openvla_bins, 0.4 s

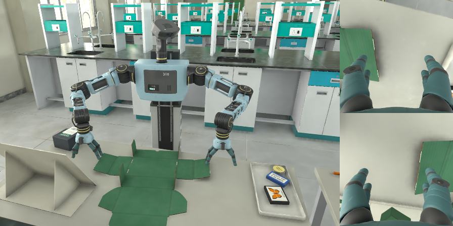R -426 215 1303, -1 92 40, 100 5 -8, 112, tips 19 -66 131, 19 68 131, -19 68 130, -19 -66 131. L 251 235 1241, 3 92 40, 99 1 -10, 112, tips 19 66 131, 19 -68 131, -19 -68 130, -19 66 131. Base. Camera 771, -1 -92 -40

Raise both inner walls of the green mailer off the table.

119 142 136 130 118 150 255 128 128 128 128 128 128 128 128 128 128 128 128 138 144 133 126 138 106 255 128 128 128 128 128 128 128 128 128 128 128 128 128 128 128
